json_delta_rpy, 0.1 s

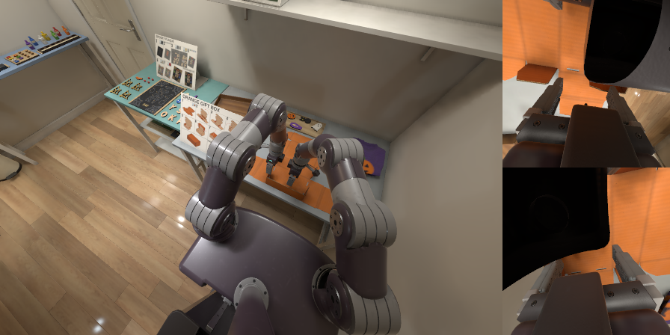R 473 45 70, 0 0 -100, 100 2 1, 94. L 470 166 80, -3 0 -100, -100 0 3, 84. Base. Camera 2 33 855, 44 25 -86, 49 -87 0

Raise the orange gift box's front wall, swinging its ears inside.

{"right": {"position": {"x": -13.5, "y": -0.7, "z": 9.4}, "rotation": {"roll": 0.1, "pitch": 1.3, "yaw": -0.2}}, "left": {"grip": 0.90}}
